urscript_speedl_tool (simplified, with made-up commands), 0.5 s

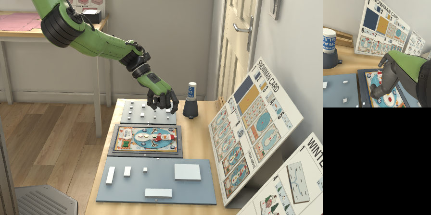R 19 571 1118, 13 99 -2, 79 -12 -61, 40, tips 15 10 115, 15 85 117, 7 43 74, -10 40 66. Base. Camera 645, 1 45 89, 100 -2 0

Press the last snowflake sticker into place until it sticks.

speedl(in_tool([-0.016, -0.034, -0.082, -0.02, 0.03, -0.31]), a=5)
rq_move(149)
set_thumb([0.000, 0.000, 0.000])
set_index([0.000, 0.000, 0.000])
set_middle([0.000, 0.000, 0.000])
set_ring([0.000, 0.000, 0.000])
set_base([0.000, 0.000, 0.000])
